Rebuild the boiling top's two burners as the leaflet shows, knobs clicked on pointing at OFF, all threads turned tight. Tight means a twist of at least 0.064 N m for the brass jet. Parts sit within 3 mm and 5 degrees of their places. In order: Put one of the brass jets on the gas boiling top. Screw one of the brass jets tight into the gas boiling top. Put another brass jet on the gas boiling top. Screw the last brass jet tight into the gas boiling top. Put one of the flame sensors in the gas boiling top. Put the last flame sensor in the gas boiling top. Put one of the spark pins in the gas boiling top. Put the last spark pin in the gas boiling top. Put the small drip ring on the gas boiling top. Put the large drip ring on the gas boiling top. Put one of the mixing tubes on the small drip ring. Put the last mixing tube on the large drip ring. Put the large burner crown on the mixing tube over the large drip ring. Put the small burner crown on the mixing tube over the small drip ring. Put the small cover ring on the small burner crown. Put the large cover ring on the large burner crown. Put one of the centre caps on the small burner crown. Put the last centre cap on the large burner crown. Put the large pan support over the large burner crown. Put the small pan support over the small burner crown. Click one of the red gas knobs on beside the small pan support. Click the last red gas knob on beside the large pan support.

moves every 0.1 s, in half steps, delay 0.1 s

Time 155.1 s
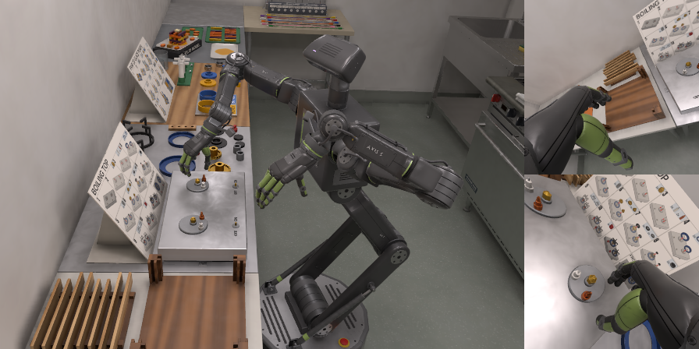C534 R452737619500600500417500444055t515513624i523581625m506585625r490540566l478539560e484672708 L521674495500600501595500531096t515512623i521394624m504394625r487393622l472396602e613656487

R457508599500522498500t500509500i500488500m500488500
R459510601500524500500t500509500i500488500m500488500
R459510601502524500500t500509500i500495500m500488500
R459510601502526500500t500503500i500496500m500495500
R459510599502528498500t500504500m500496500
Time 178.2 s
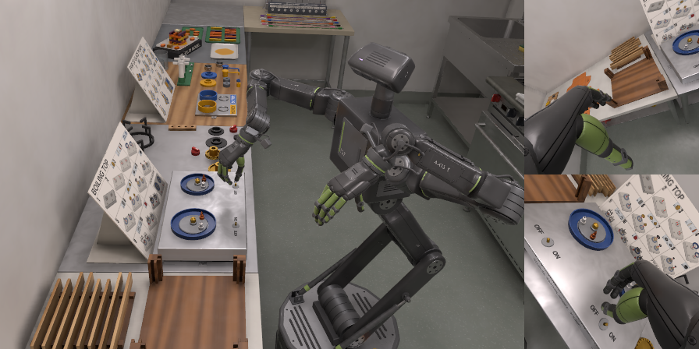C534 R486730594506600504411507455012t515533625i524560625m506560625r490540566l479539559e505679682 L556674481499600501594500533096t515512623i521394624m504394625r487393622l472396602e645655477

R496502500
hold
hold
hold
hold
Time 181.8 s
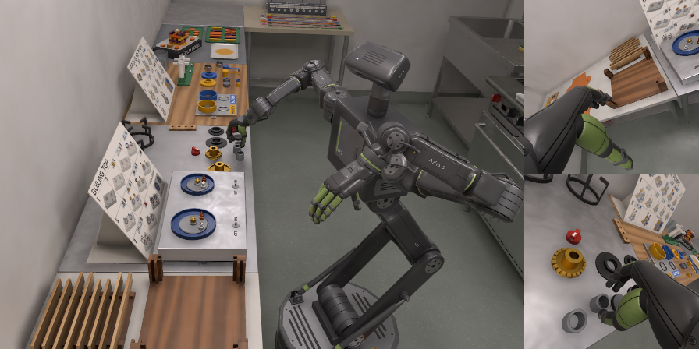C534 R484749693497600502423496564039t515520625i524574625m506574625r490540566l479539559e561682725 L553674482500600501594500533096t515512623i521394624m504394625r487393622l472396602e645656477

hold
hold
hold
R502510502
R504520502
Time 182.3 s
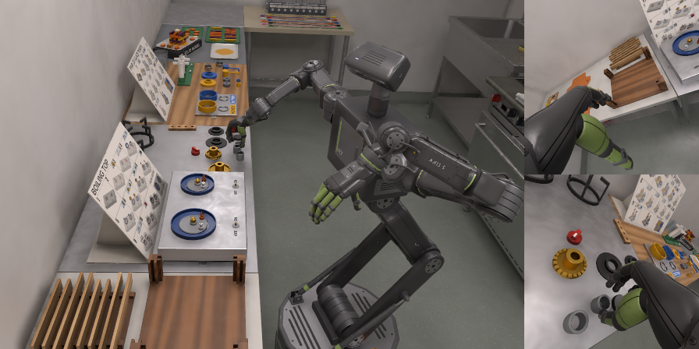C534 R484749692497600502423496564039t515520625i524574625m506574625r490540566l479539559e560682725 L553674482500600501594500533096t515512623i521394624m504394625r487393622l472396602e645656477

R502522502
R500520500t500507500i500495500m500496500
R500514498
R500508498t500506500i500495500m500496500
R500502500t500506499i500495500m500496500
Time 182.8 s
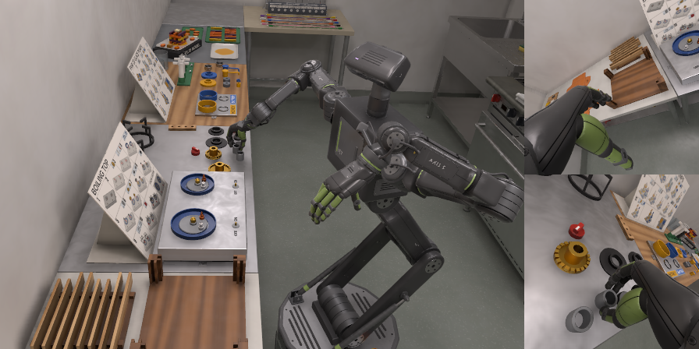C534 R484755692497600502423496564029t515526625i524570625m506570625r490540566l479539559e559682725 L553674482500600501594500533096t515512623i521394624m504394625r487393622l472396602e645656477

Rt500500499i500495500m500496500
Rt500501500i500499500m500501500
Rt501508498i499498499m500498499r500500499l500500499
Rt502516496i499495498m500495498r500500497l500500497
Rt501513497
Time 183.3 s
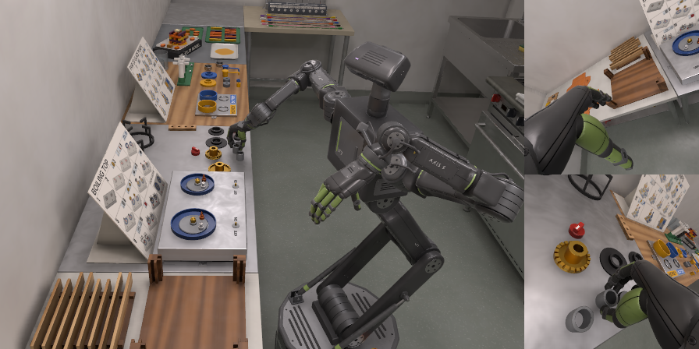C534 R484755693497600502423496564026t515528624i524568625m506569625r490540565l479539559e559682725 L553674482500600501594500533096t515512623i521394624m504394625r487393622l472396602e645656477

Rr500500497l501500497
R500488500r500500497
R498476498t501512497i499494499l501501498
R497464492500496500500r500500497l500501498
R494454483500492500500i499493498m500494498l500500498
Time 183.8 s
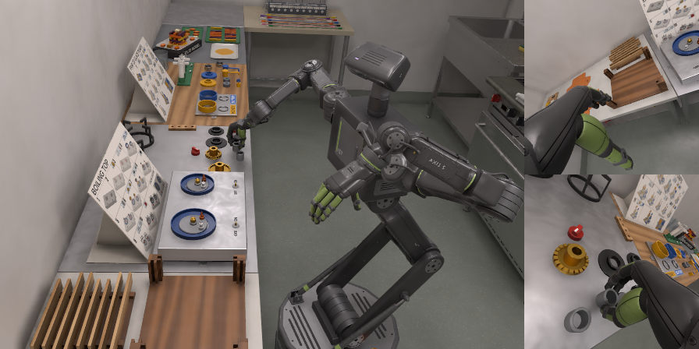C534 R484752692497600502423496563025t515529624i524568625m506569625r490540561l479540555e560682725 L553674482500600501594500533096t515512623i521394624m504394625r487393622l472396602e645656477

R483448458500488500500t501513496r500501497l500500498
R474446432500484500500l500501498
R466452415500482500500
R463460407500480498500t501514496r499501499l500501499
R461466404500480498500l500501499
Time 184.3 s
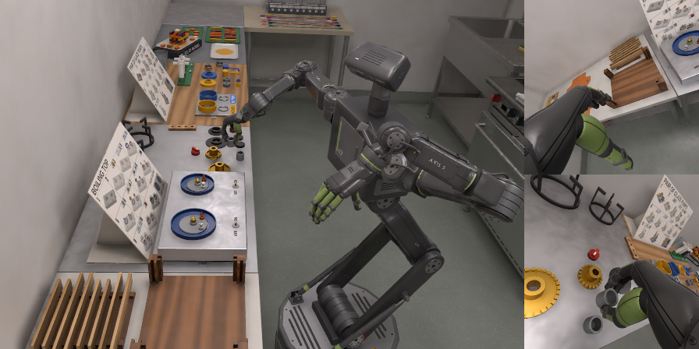C534 R478739677497600501415496552025t515529624i524568625m506568625r490541557l479541552e552682723 L553674482500600500594500533096t515512623i521394624m504394625r487393622l472396602e645656477

R461470404500480500500i499492498m500493498r500501499
R461472406500480500500e417494457
R461472404500478500500t502515496r500501499e422488450 Le500500500
R459472404498476502500e428488448
R461476404498476500500e433490445
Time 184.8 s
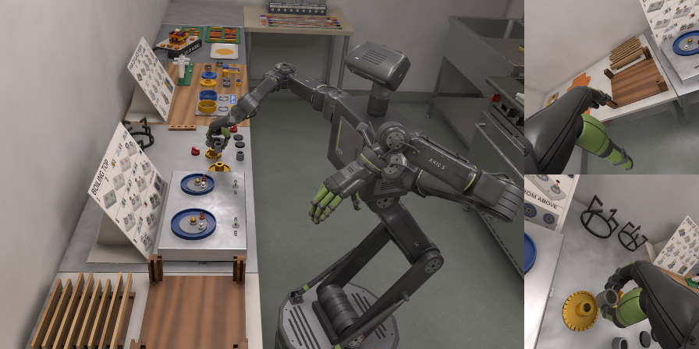C534 R468731651497600501406497534024t515529624i524567625m506568625r490542556l478542551e530682712 L553674482500600500594500533096t515512623i521394624m504394625r487393622l472396602e645656476

R463476404500474500500
R465480403500472502500
R465484401498472502500
R467490401498472500500
R475500404500472500500
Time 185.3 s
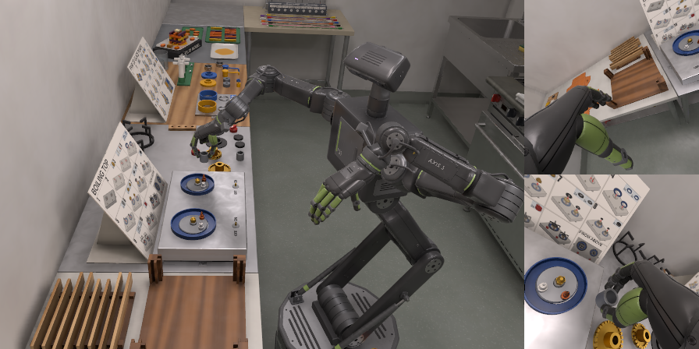C534 R457726624497600500401497510024t515529624i524567625m506568625r490543556l478542551e513679696 L553674482500600501594500533096t515512623i521394624m504394625r487393622l472396602e645656477

R482510409500472502500
R492516430498478502500
R499516456498486500500
R502510482
hold
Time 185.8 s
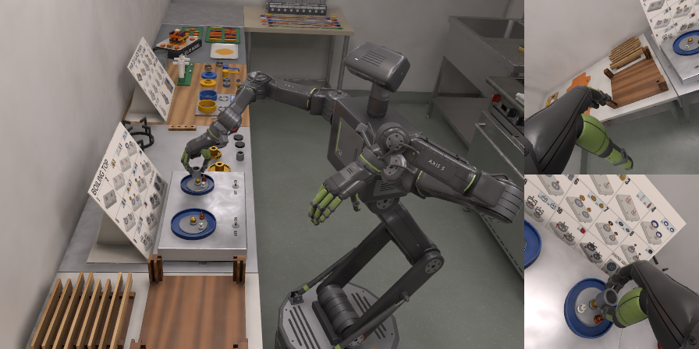C534 R454729605497600500401497490024t515529624i524567625m506568625r490543556l478542551e504680682 L553675482500600501594500533096t515512623i521394624m504394625r487393622l472396602e645656477

hold
R502498502
R502500502
R504506502502500502500
R506514501504500504500
R506520501504500504500
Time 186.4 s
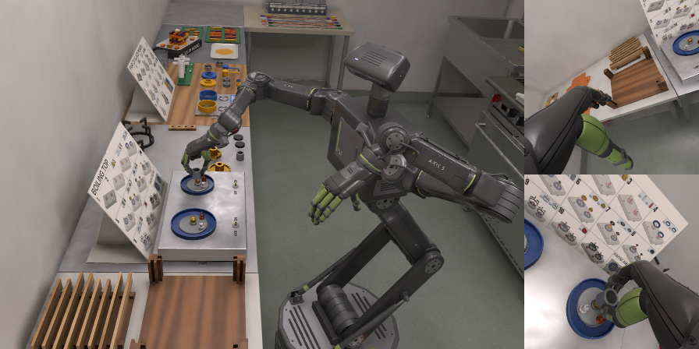C534 R454730605497600500401497491024t515529624i524567625m506568625r490543556l478542551e504681681 L553675482500600501594500533096t515512623i521394624m504394625r487393622l472396602e645656477

R504522502
R502518502
R502512502
R500504502
hold
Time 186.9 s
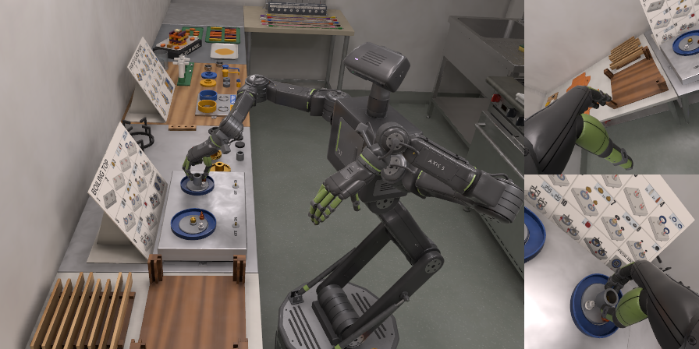C534 R455736604495600502401495491024t515529624i524567625m506568625r490543556l478542551e503683680 L553675482500600501594500533096t515512623i521394624m504394625r487393622l472396602e645656477

hold
hold
hold
R502498504
R503496506
Rm499492497
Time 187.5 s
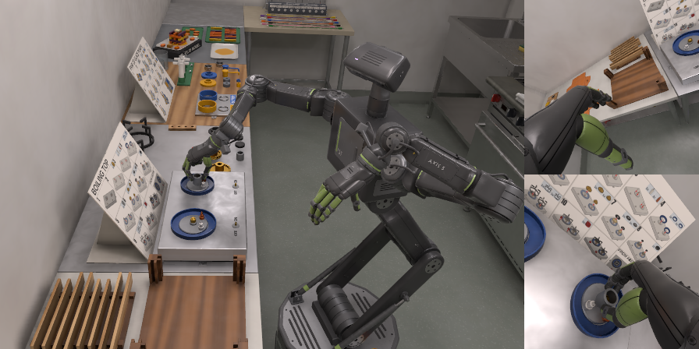C534 R455736605495600502401495491024t515529624i524567625m506568625r490543556l478542551e503683681 L553675482500600501594500533096t515512623i521394624m504394625r487393622l472396602e645656477

hold
hold
R502502502
R502506502t501512497i499494499m500495498
R502508502t500504499i500498499m500498499
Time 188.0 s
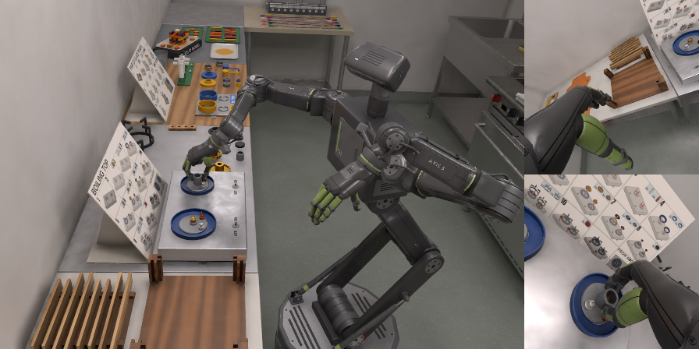C534 R455736605495600502401495491024t515529624i524567625m506568625r490543556l478542551e503683681 L553675482500600501594500533096t515512623i521394624m504394625r487393622l472396602e645656477

R500506502t500499500i500501500m500501500
Rt500497500i500503500m500503500
Rt500495500i500505500m500505500
hold
Rt500496500i500502500m500501500r500499502l500499502
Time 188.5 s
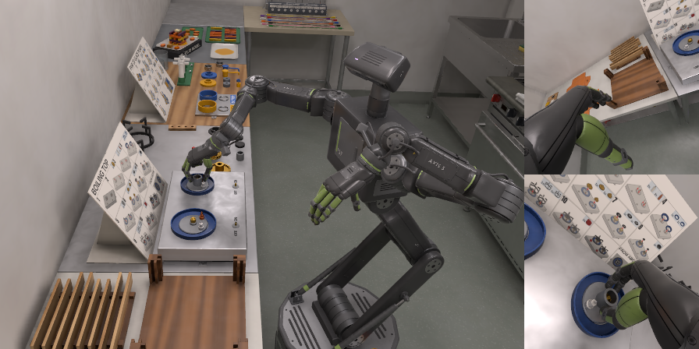C534 R455738605495600502401495491033t515524624i524572625m506572625r490543556l478542551e503684681 L553675482500600501594500533096t515512623i521394624m504394625r487393622l472396602e645656477

R502494502r500499504l500499503
R502482502t500498500m501500500r500497505l501498506
R503468506t500498500i499501500r500499506
R507464523l500500503
R513470543m500501500r500501503l500500502
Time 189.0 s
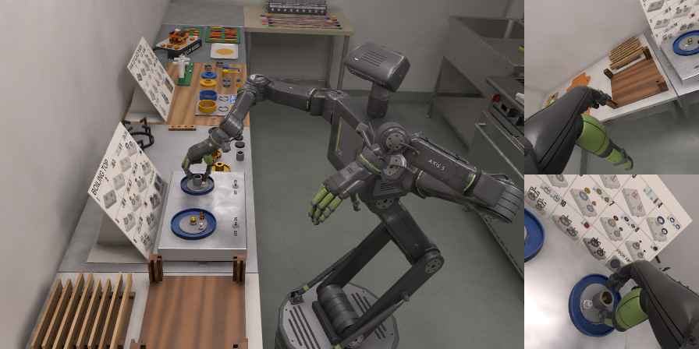C534 R455733606495600502401495490038t515521624i524573625m506573625r490540563l479539557e504683681 L553675482500600501594500533096t515512623i521394624m504394625r487393622l472396602e645656477

R524480568498500498500r500500502l500500502
R530486587r500500502
R537496594
R539504594
R541512594
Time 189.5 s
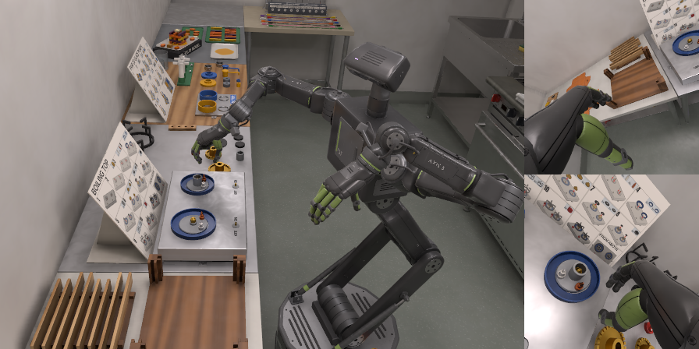C534 R462730626495600501401496491039t515520624i523574625m506574625r490540566l478540559e515681698 L553674482500600501594500533096t515512623i521394624m504394625r487393622l472396602e645656477

R543516592498500498500
R542520590
R542524588
R544528588
R544530586
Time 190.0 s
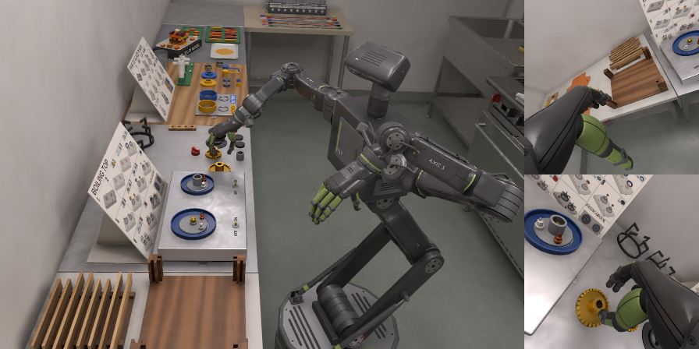C534 R474736650496600500401496491039t515520624i523574625m506574625r490541566l478540559e538683717 L553674482500600501594500533096t515512623i521394624m504394625r487393622l472396602e645656477

R544532586
R543536582e600498527 Le502500500
R541536578498500498500
R538534572
R530528555
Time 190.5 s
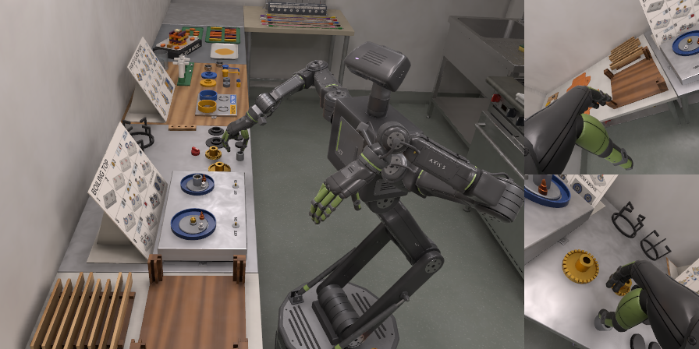C534 R485745672496600499401496491039t515520624i523574625m506574625r490541566l478540559e564682726 L553674482500600501594500533096t515512623i521394624m504394625r487393622l472396602e645656477

R518518536
R508508519
hold
R498500498
hold
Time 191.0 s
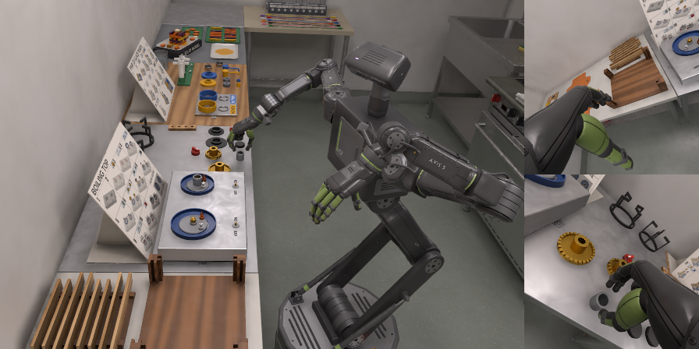C534 R489748679496600499401496491039t515520624i523574625m506574625r490541566l478540559e574681726 L553674482500600501594500533096t515512623i521394624m504394625r487393622l472396602e645656477

hold
hold
R498500498
hold
R498500498
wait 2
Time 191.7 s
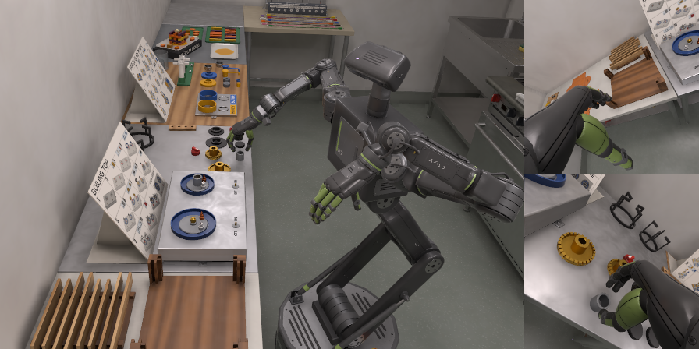C534 R489749679496600499401496491039t515520624i523574625m506574625r490541566l478540559e574681726 L553674482500600501594500533096t515512623i521394624m504394625r487393622l472396602e645656477

R498510498
R498522498
R498526500
R498522500t500504500i500496500m500496500
R500514500
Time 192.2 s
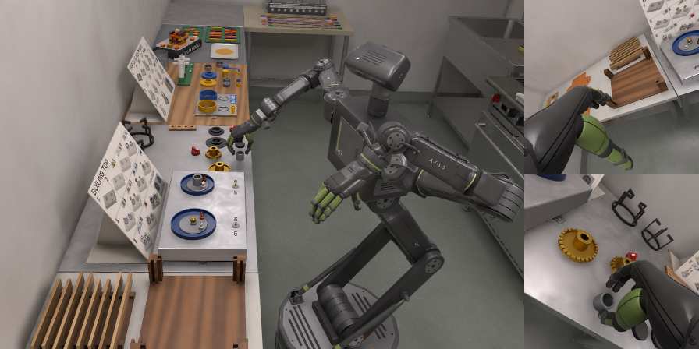C534 R488753679497600499401496491039t515520624i523574625m506574625r490541566l478540559e572681726 L553674482500600501594500533096t515512623i521394624m504394625r487393622l472396602e645656477

R500506498t500504500i500496500
Rt500503500i500496500m500496500
R498500500t500503500i500496500
Rt500503500i500496500m500496500
Rt500499500i500496500m500501500
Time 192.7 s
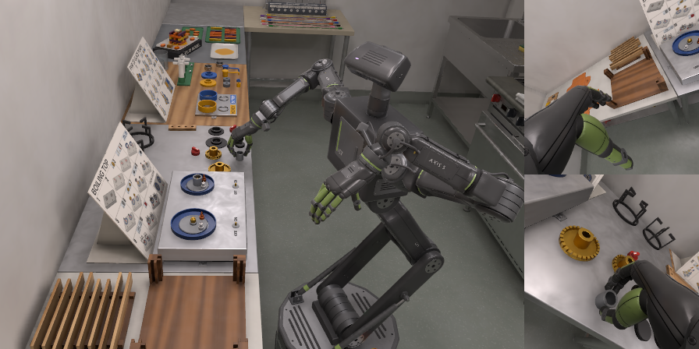C534 R488755679496600499401496491028t515525624i523567625m506568625r490541566l478540559e571681726 L553674482500600501594500533096t515512623i521394624m504394625r487393622l472396602e645656477

Rt500503500i500499500m500499500
Rt501510498i500498499m500496499r500500498l501500499
R500498500t501511498r500500497l501500497
R500488500t500508498m500497499r500500497
R500478496t500508498i499496499m500496499r500500497l500500498
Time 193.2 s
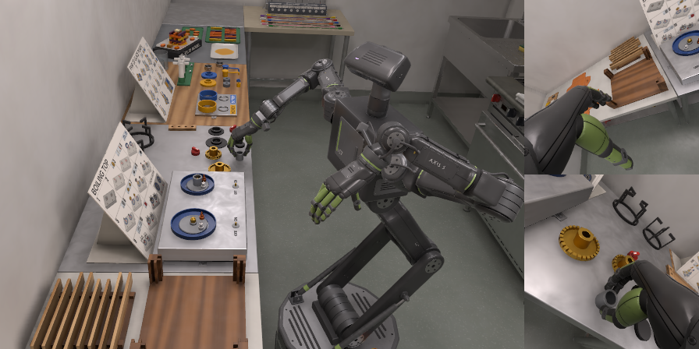C534 R488754679497600499400497491026t515527624i524567625m506567625r490540564l479540557e571681726 L553674482500600501594500533096t515512623i521394624m504394625r487393622l472396602e645656477

R494474481500498500500t501510498i499495499m500495498r500500497l500500498
R487474459r500500497l500500498
R480472434500496500500t501512497i499493499m500493498r500500497l500501498
R476468414500496500500r500501497l500501498
R473462402500496500500t501513497l500501498
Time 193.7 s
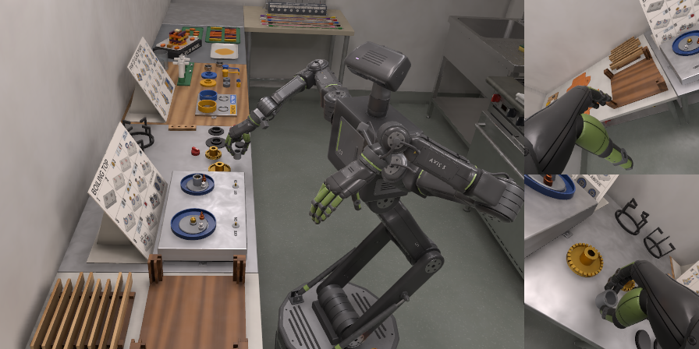C534 R486747669496600499401496489025t515527624i524566625m507567625r490540559l479540554e566681726 L554674482500600500594500533096t515512623i521394624m504394625r487393622l472396602e645656477

R473462400i499493498r500501498l500501498
R475464400500496500500l500501498
R476464398m499493498r499501499
R477464400500498500500t501514496e393494446
R476464398500498500500t501515496r499501499e396488435
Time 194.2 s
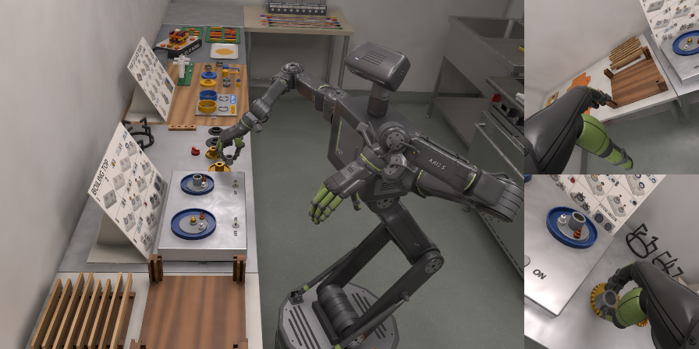C534 R479738641497600499401496486025t515527624i524566625m506566625r490542557l478542551e539683718 L553674482500600500594500533096t515512623i521394624m504394625r487393622l472396602e645656477

R476466398500496500500i499493498r500501499e407484426
R479468400500496500500m500493497
R478468398t501516496i499492498
R478470398500496502500
R478472398
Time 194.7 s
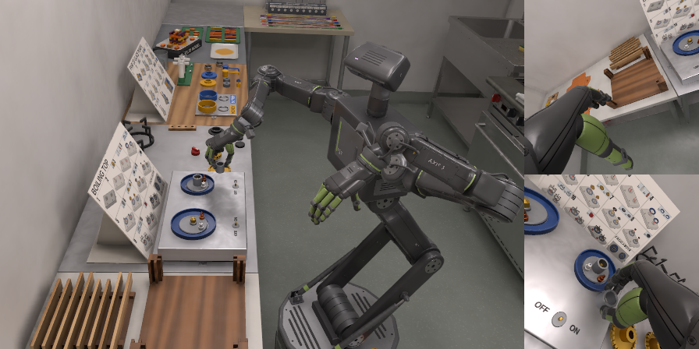C534 R473729614497600499402497483024t515527624i524566625m506566625r490543556l478542551e514680697 L553674482500600501594500533096t515512623i521394624m504394625r487393622l472396602e645656477

R478474398498496500500m500492497
R478478398
R478480396500496500500e463480400
R478484398500496502500e471484399
R478488396498496502500
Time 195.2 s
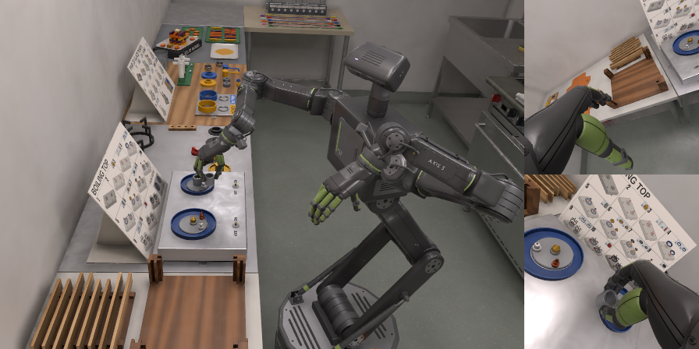C534 R466724585497600499402497479024t515527624i524566625m506566625r490543556l478542551e500676671 L553675482500600501594500533096t515512623i521394624m504394625r487393622l472396602e645656477

R476498398498496500500
R477506400498494500500
R475516404498494502500
R476524414500494502500
R481526436500496502500
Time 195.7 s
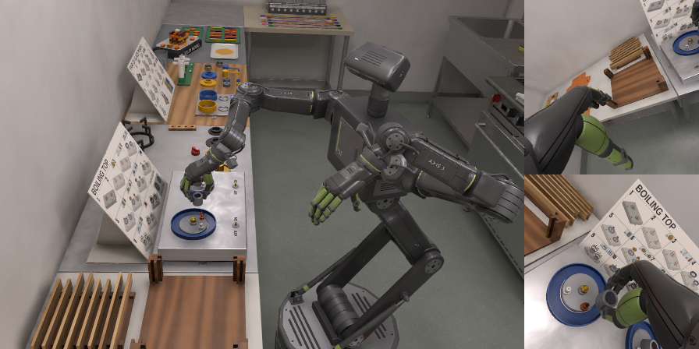C534 R460725557497600499403497475024t515527624i524566625m506566625r490543556l478542551e496676644 L553675482500600501594500533096t515512623i521394624m504394625r487393622l472396602e645656477

R485522459498498502500
R492512483
hold
hold
hold
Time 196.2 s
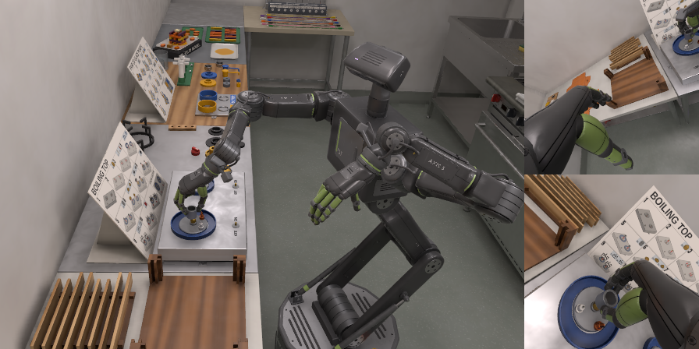C534 R457729549496600499404496474024t515527624i524566625m506566625r490543556l478542551e497679633 L553674482500600501594500533096t515512623i521394624m504394625r487393622l472396602e645656477

hold
hold
R502498504
R503498506
R503498506
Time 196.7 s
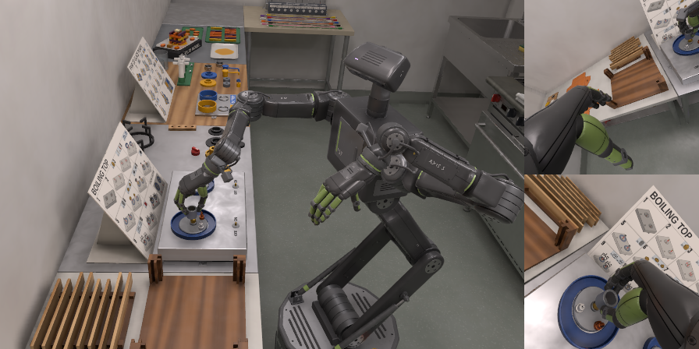C534 R457730549496600499404496474024t515527624i524566625m506566625r490543556l478542551e497679633 L553675482500600501594500533096t515512623i521394624m504394625r487393622l472396602e645656477

hold
hold
R504508504500500498500
R506518503
R504522504
R502520504498500500500
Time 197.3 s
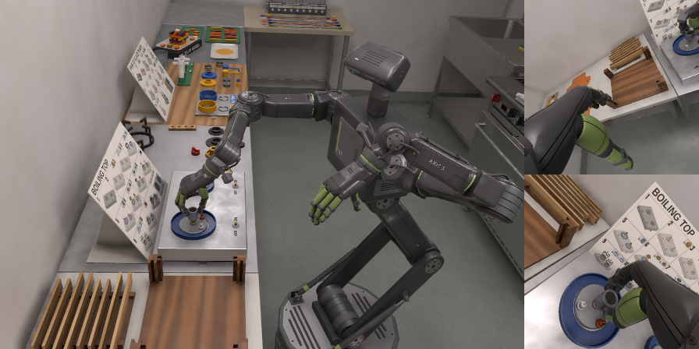C534 R458732550497600499404497474024t515527624i524566625m506566625r490543556l478542551e497680633 L553675482500600501594500533096t515512623i521394624m504394625r487393622l472396602e645656477

R502514504
R502508502t502517495i498491497
R502502502
R502500502
hold
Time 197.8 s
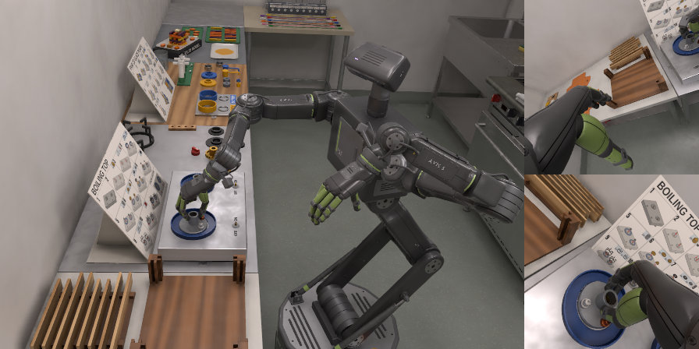C534 R458736550497600498404497474024t515527624i523565625m506566625r490543556l478542551e497682634 L553675482500600501594500533096t515512623i521394624m504394625r487393622l472396602e645656477

hold
R500502502
R500506502t501513497i499493499m500495499
R500506502t500504499i500498499m500498499
R500502502t500499500i500501500m500501500
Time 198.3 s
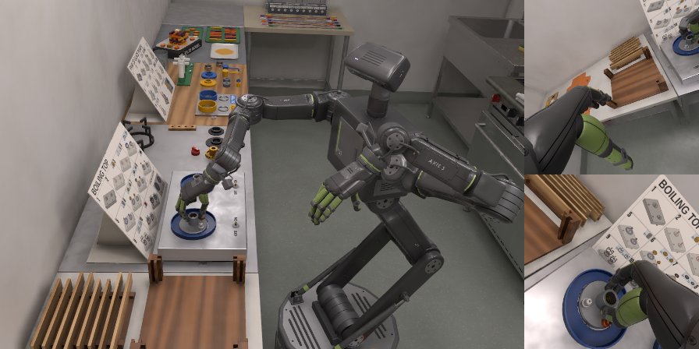C534 R458737550497600498404497474025t515527624i523566625m506567625r490543556l478542551e497683634 L553675482500600501594500533096t515512623i521394624m504394625r487393622l472396602e645656477

R502500504t500497500i500503500m500503500
R502500504t500495500i500505500m500505500
Rt500494500i500506500m500506500r500500503l500498504
Rt500496500m500504500r500499504l500499503
R500494502t500499500i500502500r500498507l501498505
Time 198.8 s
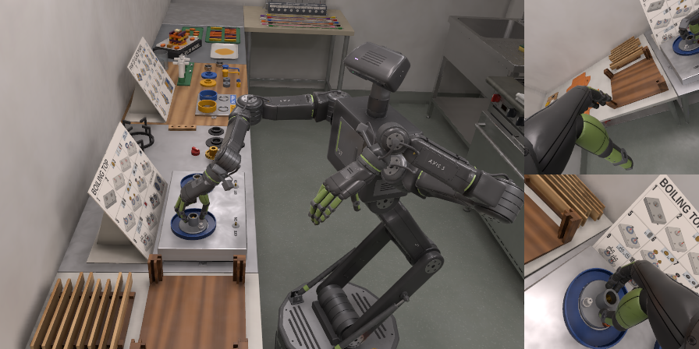C534 R458737550497600498404497474037t515521624i524572625m506573625r490542558l478541553e497683634 L553675482500600501594500533096t515512623i521394624m504394625r487393622l472396602e645656477

R500480502r500499504l501500503
R501464508t500499500i500501500r500501503l500500503
R497462530t500499500r500500502l500500502
R495470559r500500502
R492474587l500500501
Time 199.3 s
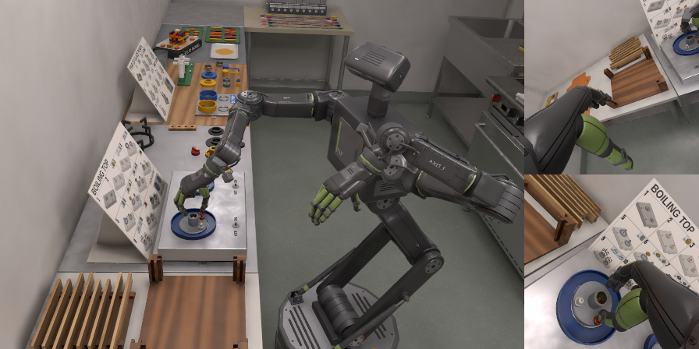C534 R457731553497600498404497474040t515519624i524574625m506574625r490541564l478540558e497680636 L553675482500600501594500533096t515512623i521394624m504394625r487393622l472396602e645656477

R493478603r500499501l501500501
R498482611r500499501
R502488610r500499501
R506494610l500499501
R510498610
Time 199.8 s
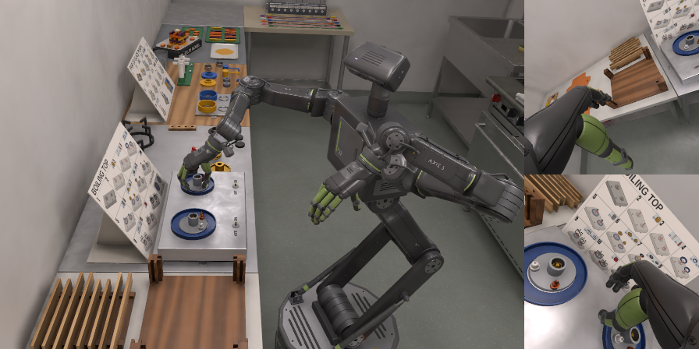C534 R456727581497600497404496474040t515519624i524574625m506574625r490540566l479540559e497678662 L553674482500600501594500533096t515512623i521394624m504394625r487393622l472396602e645656477

R512502611502498500500
R516506609
R518512609
R520516610
R522520608
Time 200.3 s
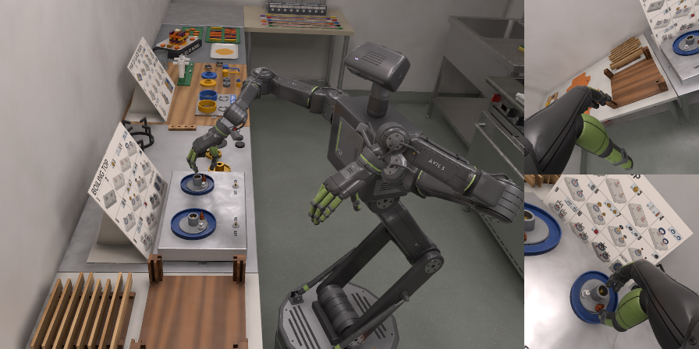C534 R460729611496600498404496473040t515519624i524574625m506574625r490540566l479539560e508679689 L553675482500600501594500533096t515512623i521394624m504394625r487393622l472396602e645656477

R524524606
R526530604
R525536600
R525542596
R522544586
